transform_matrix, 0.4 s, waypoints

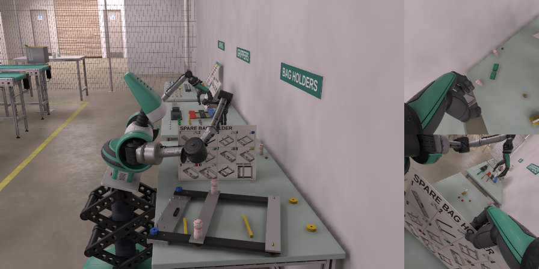R 500 -11 280, 1 0 -100, -13 99 0, 0, tips 16 38 124, 21 51 126, 4 49 124, -13 47 122, -27 49 109. L 478 516 307, -1 1 -100, -100 0 1, 44, tips 15 -18 125, 21 -76 125, 4 -76 125, -13 -77 121, -28 -78 110. Base. Camera 272 -1842 821, 8 95 -30, 100 -8 0
right matrix: -0.991 -0.130 0.005 0.500 -0.130 0.991 -0.002 -0.011 -0.005 -0.003 -1.000 0.280; gripper: 0.000; thumb: 0.016 0.038 0.124; index: 0.021 0.051 0.126; middle: 0.004 0.049 0.124; ring: -0.013 0.047 0.122; little: -0.027 0.049 0.109
left matrix: -0.004 -1.000 -0.005 0.478 -1.000 0.004 0.009 0.516 -0.009 0.005 -1.000 0.307; gripper: 0.044; thumb: 0.015 -0.018 0.125; index: 0.021 -0.076 0.125; middle: 0.004 -0.076 0.125; ring: -0.013 -0.077 0.121; little: -0.028 -0.078 0.110
base: 0.000 0.000 0.000

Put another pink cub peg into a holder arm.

right matrix: -0.992 -0.130 0.006 0.499 -0.130 0.992 -0.003 -0.010 -0.005 -0.003 -1.000 0.288; thumb: 0.018 0.071 0.107; index: 0.018 0.029 0.115; middle: 0.005 0.042 0.120; ring: -0.012 0.043 0.120; little: -0.027 0.048 0.109
left gripper: 0.043; thumb: 0.015 -0.017 0.125; middle: 0.003 -0.076 0.125; ring: -0.013 -0.076 0.121; little: -0.028 -0.079 0.110
